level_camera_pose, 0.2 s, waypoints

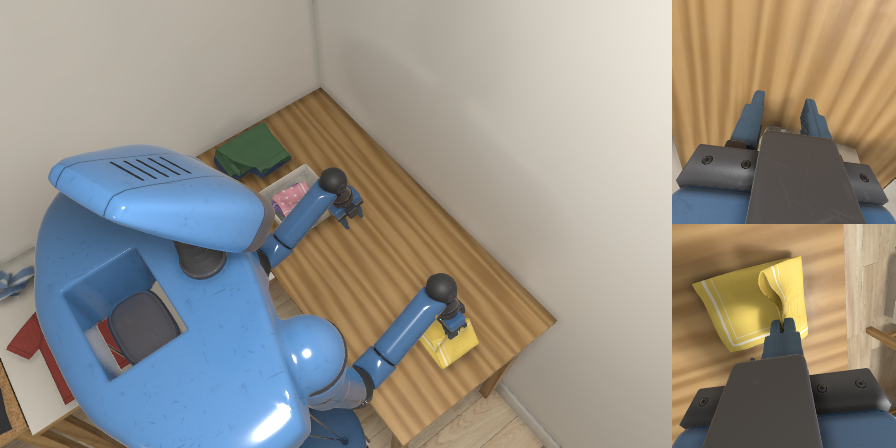R 242 1480 553, 21 97 -14, 51 -23 -83, 3. L -21 1464 915, 20 98 7, -78 20 -60, 44. Base. Camera 2378, -4 85 52, 100 5 0
R561870388521597486551477417003 L495866479520598507422520440044 B500500500

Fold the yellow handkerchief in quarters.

R558872392525594475549466420000
